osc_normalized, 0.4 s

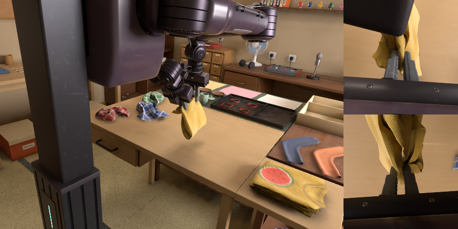R 495 12 974, 19 3 -98, -19 98 0, 11. L 382 -15 974, 62 12 -78, 18 -98 -1, 8. Base. Camera -371 -571 1332, 71 58 -39, 65 -76 6

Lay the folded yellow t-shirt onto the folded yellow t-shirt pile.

[0.020, 0.036, -0.011, -0.009, 0.008, 0.000, 0.89, 0.020, 0.036, -0.008, -0.009, 0.007, 0.000, 0.93, -0.061, -0.122, -0.035]
